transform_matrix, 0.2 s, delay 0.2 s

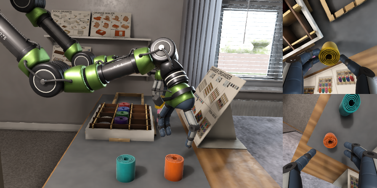R 718 -342 137, 0 0 -100, -60 80 0, 72, tips 0 -45 145, 12 44 147, -12 44 147. L 721 231 106, 0 0 -100, 55 83 0, 48, tips 0 33 145, 12 -32 146, -12 -33 147. Base. Camera 607 -985 415, 1 97 -24, 100 0 4
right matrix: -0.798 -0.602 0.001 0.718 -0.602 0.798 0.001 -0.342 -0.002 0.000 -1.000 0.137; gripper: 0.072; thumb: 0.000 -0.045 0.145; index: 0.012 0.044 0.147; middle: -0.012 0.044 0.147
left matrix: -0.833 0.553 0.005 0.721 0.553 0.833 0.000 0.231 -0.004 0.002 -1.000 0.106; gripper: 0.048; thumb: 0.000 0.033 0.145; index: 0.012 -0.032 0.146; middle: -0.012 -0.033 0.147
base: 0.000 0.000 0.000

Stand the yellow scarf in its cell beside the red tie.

right matrix: -0.798 -0.602 0.002 0.718 -0.602 0.798 0.000 -0.342 -0.002 -0.001 -1.000 0.137; index: 0.012 0.045 0.147
left matrix: -0.826 0.563 -0.001 0.652 0.563 0.826 -0.003 0.192 -0.001 -0.003 -1.000 0.143; gripper: 0.033; thumb: 0.000 0.019 0.141; index: 0.012 -0.019 0.143; middle: -0.012 -0.018 0.144
